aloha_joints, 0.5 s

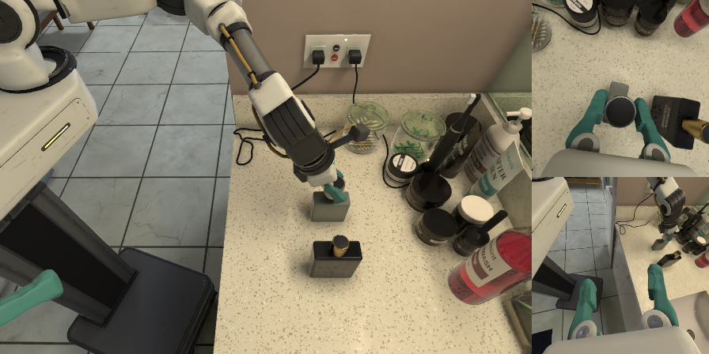R joints 91 42 81 131 16 54 45, 345 -121 1249, -2 82 -57, 91 25 34, 72. L joints 52 91 69 91 57 -56 73, 597 246 1031, 49 17 -86, 32 -95 0, 35. Torso joints 874. Camera 594 -120 1529, -22 55 -81, 94 34 -2
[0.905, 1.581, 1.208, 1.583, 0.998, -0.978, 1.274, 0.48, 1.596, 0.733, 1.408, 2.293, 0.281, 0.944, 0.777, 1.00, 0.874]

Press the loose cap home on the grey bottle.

[0.898, 1.603, 1.188, 1.565, 0.965, -0.955, 1.291, 0.35, 1.596, 0.733, 1.408, 2.293, 0.281, 0.944, 0.777, 1.00, 0.874]
